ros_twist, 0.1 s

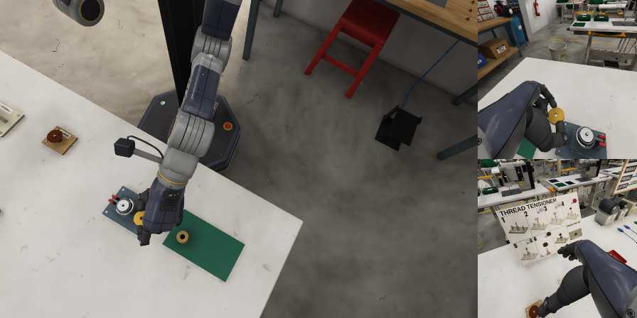R 395 -254 279, 44 40 -80, 59 -80 -7, 96, tips 15 -12 123, 21 106 124, 4 106 125, -13 107 122, -28 104 102. L 541 168 116, 23 -49 -84, -90 -43 0, 16, tips 17 -25 107, 17 -67 108, 6 -45 63, -10 -41 57, -22 -41 52. Base. Camera 571 343 724, -36 -3 -93, -33 94 9

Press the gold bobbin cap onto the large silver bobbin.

right_twist: {linear: {x: 0.000, y: 0.000, z: 0.000}, angular: {x: 0.00, y: 0.00, z: 0.00}}
right_gripper: {position: 0.096}
right_thumb: {thumb_x: 0.000, thumb_y: 0.000, thumb_z: 0.000}
right_index: {index_x: 0.000, index_y: 0.000, index_z: 0.000}
right_middle: {middle_x: 0.000, middle_y: 0.000, middle_z: 0.000}
right_ring: {ring_x: 0.000, ring_y: 0.000, ring_z: 0.000}
right_little: {little_x: 0.000, little_y: 0.000, little_z: 0.000}
left_twist: {linear: {x: -0.047, y: -0.202, z: -0.024}, angular: {x: 0.00, y: 0.00, z: 0.00}}
left_gripper: {position: 0.001}
left_thumb: {thumb_x: 0.000, thumb_y: 0.000, thumb_z: 0.000}
left_index: {index_x: 0.000, index_y: 0.000, index_z: 0.000}
left_middle: {middle_x: 0.000, middle_y: 0.000, middle_z: 0.000}
left_ring: {ring_x: 0.000, ring_y: 0.000, ring_z: 0.000}
left_little: {little_x: 0.000, little_y: 0.000, little_z: 0.000}
cmd_vel: {linear: {x: 0.000, y: 0.000}, angular: {z: 0.00}}
